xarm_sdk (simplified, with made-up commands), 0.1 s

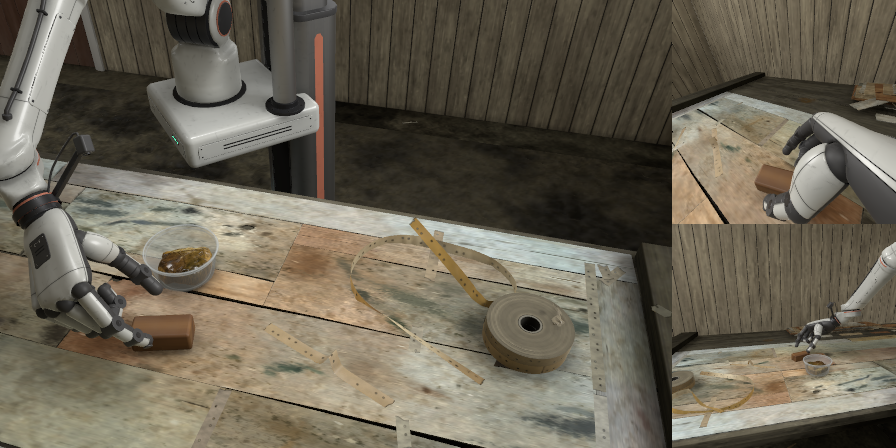R 392 608 71, -58 27 -77, 43 90 -1, 51, tips 21 17 177, 22 116 178, 9 62 105, -14 57 94, -31 55 85. Camera 450 1253 733, -39 -66 -64, -86 50 1
arm.set_servo_cartesian([392.1, 607.9, 71.0, -179.3, -39.9, 154.0])
arm.set_gripper_position(320)
arm.move_thumb(21.5, 16.7, 176.8)
arm.move_index(21.8, 116.3, 178.4)
arm.move_middle(9.0, 62.3, 105.1)
arm.move_ring(-13.6, 57.3, 94.0)
arm.move_little(-30.5, 55.2, 84.8)

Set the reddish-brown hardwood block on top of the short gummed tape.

arm.set_servo_cartesian([388.1, 608.3, 61.7, -179.2, -39.4, 153.4])
arm.set_gripper_position(212)
arm.move_thumb(21.5, 31.7, 176.8)
arm.move_index(21.8, 105.3, 178.4)
arm.move_middle(8.9, 62.2, 104.7)
arm.move_ring(-13.7, 56.9, 93.6)
arm.move_little(-30.1, 55.1, 84.2)
